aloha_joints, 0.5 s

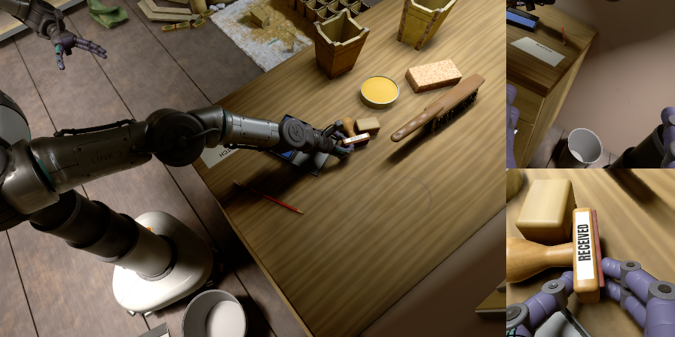R joints 76 21 -31 29 156 -1 -22, 486 -490 22, 62 -54 -57, -66 -75 0, 12, tips 0 -12 95, 8 11 96, -8 11 96. L joints 113 40 21 96 33 -67 -34, 301 105 155, -19 -96 -19, -94 12 33, 83, tips 0 50 96, 8 -49 97, -8 -49 97. Torso joints 397. Camera 105 -571 628, 32 33 -89, 57 -82 -10
[1.964, 0.695, 0.369, 1.678, 0.580, -1.172, -0.587, 1.00, 0.000, 0.050, 0.096, 0.008, -0.049, 0.097, -0.008, -0.049, 0.097, 1.327, 0.367, -0.542, 0.511, 2.730, -0.021, -0.387, 0.14, 0.000, -0.012, 0.095, 0.008, 0.011, 0.096, -0.008, 0.011, 0.096, 0.397]

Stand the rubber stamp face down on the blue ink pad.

[1.963, 0.694, 0.369, 1.678, 0.580, -1.171, -0.588, 1.00, 0.000, 0.050, 0.096, 0.008, -0.049, 0.097, -0.008, -0.049, 0.097, 1.531, 0.186, -0.867, 1.135, 2.754, -0.422, -0.219, 0.00, 0.000, 0.005, 0.086, 0.008, -0.003, 0.090, -0.008, -0.003, 0.090, 0.397]
